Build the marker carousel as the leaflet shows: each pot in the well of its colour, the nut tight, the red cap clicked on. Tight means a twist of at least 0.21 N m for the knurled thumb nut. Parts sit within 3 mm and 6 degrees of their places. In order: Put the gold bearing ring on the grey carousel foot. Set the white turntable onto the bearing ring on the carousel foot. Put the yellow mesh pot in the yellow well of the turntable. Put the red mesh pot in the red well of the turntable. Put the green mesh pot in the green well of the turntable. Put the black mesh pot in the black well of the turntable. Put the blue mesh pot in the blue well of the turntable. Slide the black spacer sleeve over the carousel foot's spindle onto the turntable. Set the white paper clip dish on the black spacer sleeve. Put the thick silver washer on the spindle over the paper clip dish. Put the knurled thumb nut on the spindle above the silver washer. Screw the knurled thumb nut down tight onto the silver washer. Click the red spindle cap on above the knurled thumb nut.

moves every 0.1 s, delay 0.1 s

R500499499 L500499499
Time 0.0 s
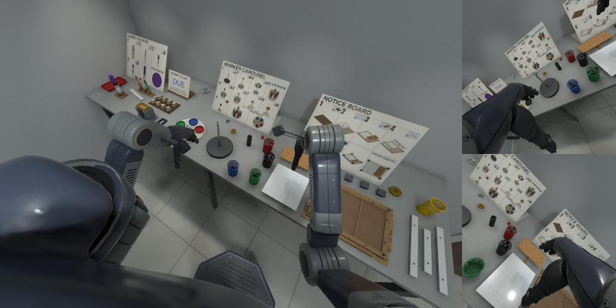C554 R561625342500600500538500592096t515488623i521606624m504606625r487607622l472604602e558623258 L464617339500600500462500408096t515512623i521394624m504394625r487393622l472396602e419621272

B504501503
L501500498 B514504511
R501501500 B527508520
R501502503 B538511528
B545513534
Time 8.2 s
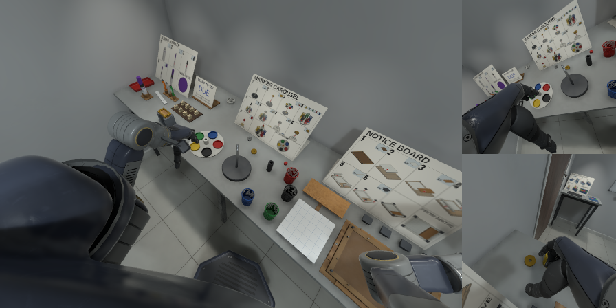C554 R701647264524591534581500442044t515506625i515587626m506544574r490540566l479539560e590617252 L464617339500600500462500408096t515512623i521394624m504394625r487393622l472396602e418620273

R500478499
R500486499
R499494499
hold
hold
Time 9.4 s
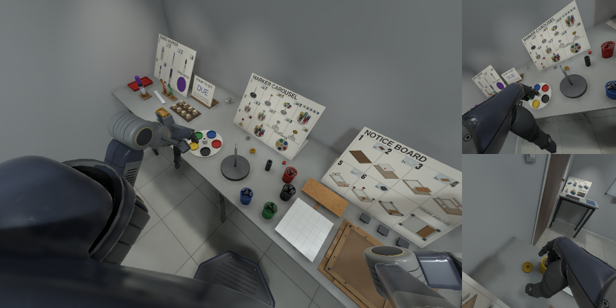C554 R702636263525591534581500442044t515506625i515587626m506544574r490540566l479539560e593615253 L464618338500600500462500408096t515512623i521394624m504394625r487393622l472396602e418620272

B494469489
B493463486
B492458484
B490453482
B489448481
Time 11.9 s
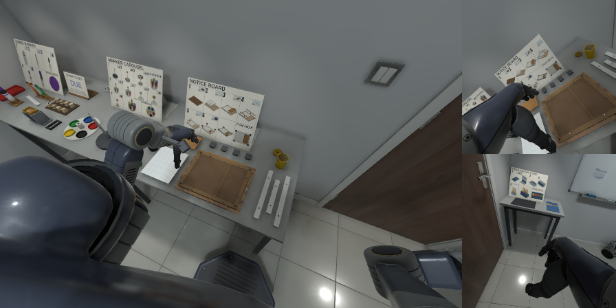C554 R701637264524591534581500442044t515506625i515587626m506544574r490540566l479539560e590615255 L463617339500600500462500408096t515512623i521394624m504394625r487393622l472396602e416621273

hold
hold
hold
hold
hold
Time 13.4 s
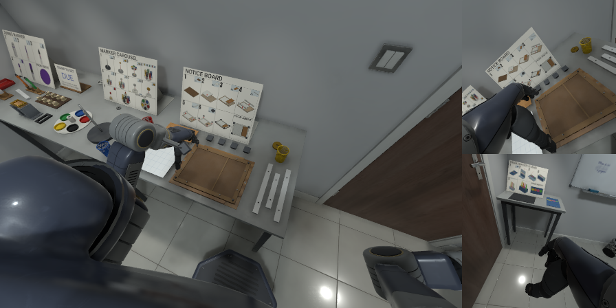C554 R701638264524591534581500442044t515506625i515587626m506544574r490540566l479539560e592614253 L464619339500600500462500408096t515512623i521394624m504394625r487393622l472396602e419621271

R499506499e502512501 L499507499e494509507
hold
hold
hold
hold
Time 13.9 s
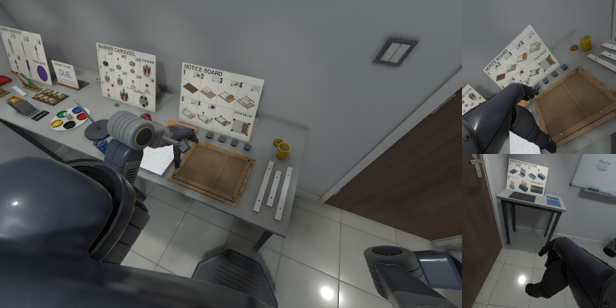C554 R701636264524591534581500442044t515506625i515587626m506544574r490540566l479539560e592615253 L463617339500600500462500408096t515512623i521394624m504394625r487393622l472396602e418620273

R500500500
Li499500500m500505500r500501500
Li497500500m500529496r500518501l500505503
Li496500500m501553477r501547490l503533506
Li495500500m502552460r502562461l507560489
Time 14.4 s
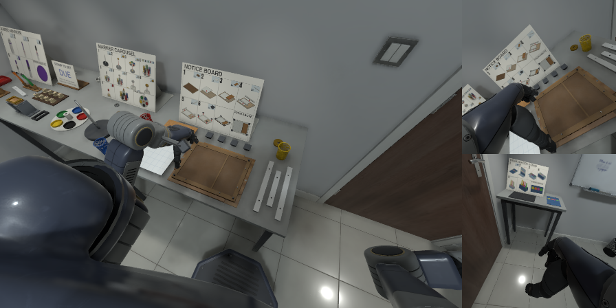C554 R701637264524591534581500442044t515506625i515587626m506544574r490540566l479539560e592615253 L463617339500600500462500408093t515512623i519394624m504414623r488405623l472399604e418620273

Lm502530456r502543450l507557460
Lm501510472r501517458l502528455
Lm500501489
Lm500501497r501500494l500498489
Lr501500498
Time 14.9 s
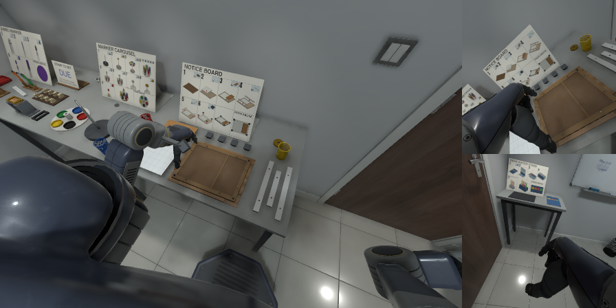C554 R701637264524591534581500442044t515506625i515587626m506544574r490540566l479539560e592615254 L463617339500600500462500408072t515512623i515395624m506456575r489460567l478461563e418620273

hold
L503501501t500494502i500512502r500500499
L513504507499500498500t500488502i500517502
L524508513499500497500t500489501i500515501
L534511519499500496500t500489500i500504500
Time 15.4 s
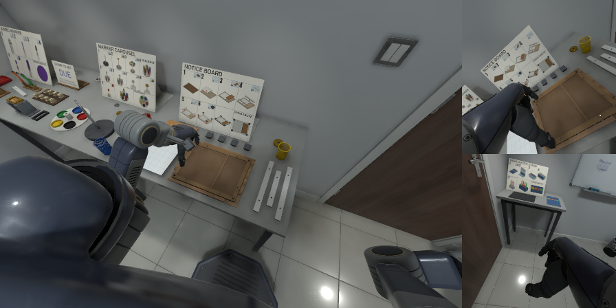C554 R701637264524591534581500442044t515506625i515587626m506544574r490540566l479539560e592615254 L468619341502600499462499408056t515504625i515409626m506457575r490460566l478461560e419620275

L541513523498500495500t500491499i500504500
L543513524498499494500t500497500i500506500m500500499l501500499
L543513524499499494500i500501500m500499500e512496528
L543513524499500494500t500493500i500504500e512494528
L543513524498500494500t500480499i501515499m500500497r500500497l500500498
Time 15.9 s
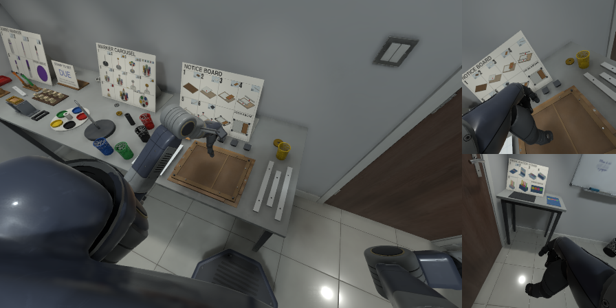C554 R701637264524591534581500442044t515506625i515587626m506544574r490540566l479539560e592615253 L491626353511599495462499408045t515496625i515415626m506456574r490460566l479461559e424619289

L543513524499500494500t500498500i500499500m500501500r499500500l500500501
L543514524499499494500i500494500r500500501l500500501
L543513525499499494500m500500502
L543513525499500494500e521490525
L542513524499500494500e522489524
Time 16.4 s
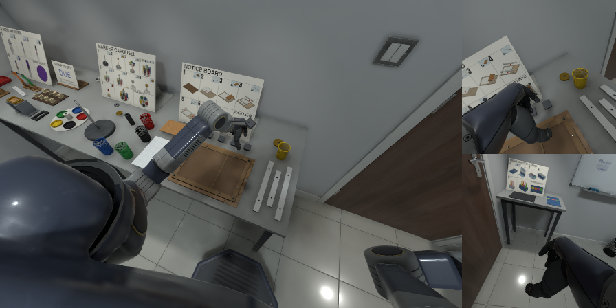C554 R701637264524591534581500442044t515506625i515587626m506544574r490540566l479539560e592615253 L515634367520597491462499408041t515492625i515414626m506457574r490460566l479461560e434616304

L542513524498499494500e525489522
L543513525498499494500e529489521
L543513525499499493500e531488520
L543513525499499493500
L542513524499499494500
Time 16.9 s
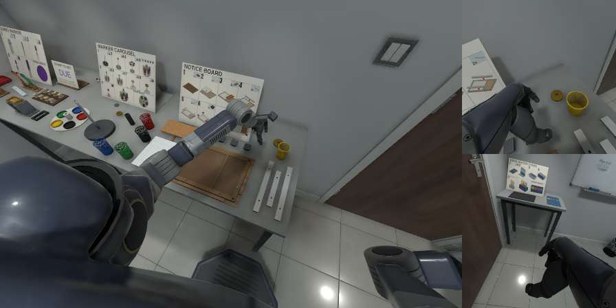C554 R701637263524591534581500442044t515506625i515587626m506544574r490540566l479539560e592615253 L537641379529595487462499407042t515492625i515414626m506457575r490460566l479461560e449609316

L542515524499500494500
L537517522499500494500
L527518517500499496500
L516517511500499497500
L506514505
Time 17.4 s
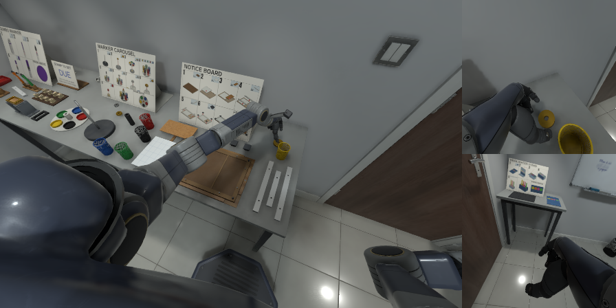C554 R701637263524591534581500442044t515506625i515587626m506544574r490540566l479539560e592615253 L559651391538591483462499408042t515492625i515414626m506457575r490460566l479461560e469601322

L500509502501499499500
L498505500
hold
hold
hold
hold
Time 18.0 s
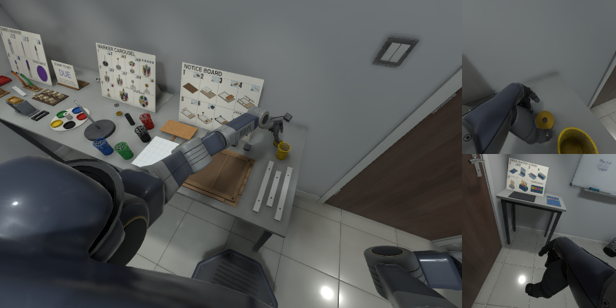C554 R701637263524591534581500442044t515506625i515587626m506544574r490540566l479539560e592615253 L560655392539591484463500407042t515492625i515414626m506457575r490460566l479461560e473601322

hold
hold
L497498498
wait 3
L498505499
L499511499
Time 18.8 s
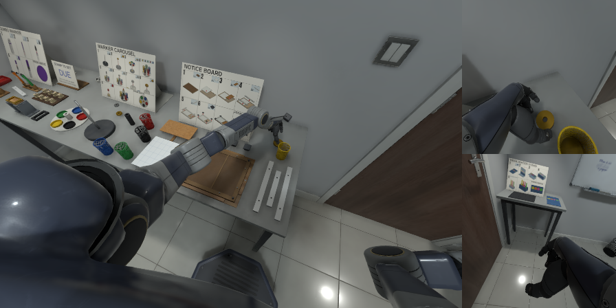C554 R701637263524591534581500442044t515506625i515587626m506544574r490540566l479539560e592615253 L560655392539591484463500407042t515492625i515414626m506457575r490460566l479461560e472601322

L499518499
L500521500
L500519499
L499513499
L498507499
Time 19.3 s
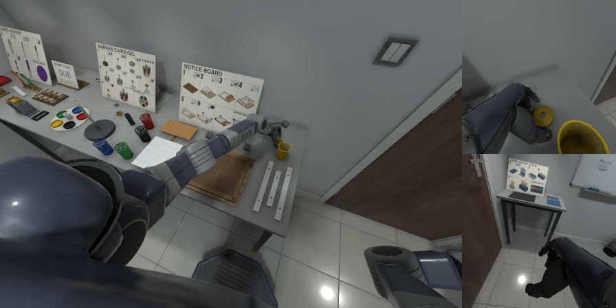C554 R701637263524591534581500442044t515506625i515587626m506544574r490540566l479539560e592615253 L560663392539591484463500407042t515492625i515414626m506457575r490460566l479461560e477601320

L499503499
hold
hold
Li500501500
Lt500494500i500505500m500500499r500500499l500500499
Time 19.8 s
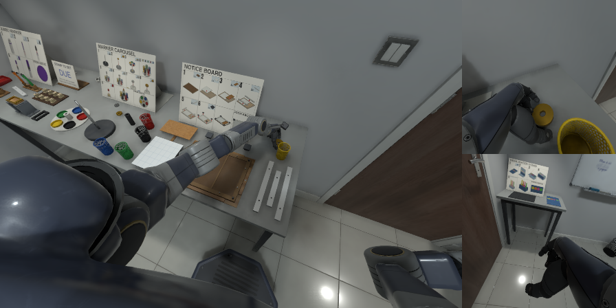C554 R701637263524591534581500442044t515506625i515587626m506544574r490540566l479539560e592615253 L560666392539591484463500407043t516493625i515414626m506457575r490460566l479461560e479601320

Lt500489500i500510500m500500497r500500497l500500497
Lt500482499i501516499
Lt500480497i501518497m500500497r500500497l501500497
Lt500481496i501518496m500500497r500500497l501499498
Lt500481496m500500497l501499498
